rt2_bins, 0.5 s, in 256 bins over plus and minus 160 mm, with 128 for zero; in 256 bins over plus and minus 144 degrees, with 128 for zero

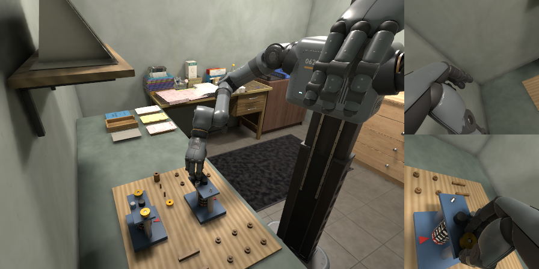R 493 -227 141, 1 1 -100, 84 54 1, 25, tips 16 22 124, 25 65 125, 6 62 125, -13 41 66. L 579 181 586, 0 0 -100, -100 -1 0, 96, tips 17 13 122, 29 -106 123, 6 -107 125, -18 -107 121. Base. Camera 917 282 674, -57 -66 -48, -76 65 1

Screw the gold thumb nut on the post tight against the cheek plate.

0 128 127 129 128 128 110 254 133 163 113 126 109 121 128 115 121 128 128 125 128 128 128 128 128 128 0 128 128 128 128 128 128 128 128 128 128 128 128 128 128 128
